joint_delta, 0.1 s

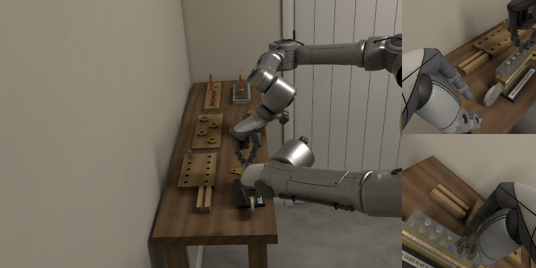R joints 79 40 -64 106 -129 85 -105, 601 -11 122, 2 0 -100, 100 9 2, 0, tips 17 38 134, 17 61 135, 7 48 68, -11 46 60. L joints 74 81 -83 110 -75 30 -159, 558 189 137, -16 -38 -91, -92 39 0, 12, tips 15 -31 134, 16 -71 136, 7 -47 80, -11 -44 71. Torso joints 705. Base. Camera 579 1118 810, 12 -88 -46, -99 -8 -10

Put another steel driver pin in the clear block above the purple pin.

R494496494499490495504499t501511497i502490496m500500500r500500500 L500500500500500500500499t500500500i499501499m500500500r500500500 B500500500
